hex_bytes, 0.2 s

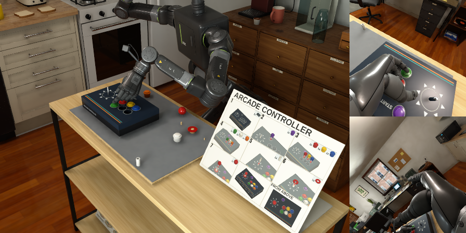R -246 441 1858, 14 3 -99, -98 -16 -14, 96, tips 15 -12 123, 21 106 124, 4 106 125, -13 107 122, -28 104 102. L -244 810 1436, -64 74 22, 8 -22 97, 34, tips 15 -13 125, 16 -80 126, 6 -43 74, -10 -40 66, -22 -39 60. Camera 909, 0 54 84, 100 0 0

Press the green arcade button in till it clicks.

7F381C8088028008000008008008008008008008008008008008008008008008007AB78A7358167FE8029F88008008007E47EE7FE800800800800800800800800800
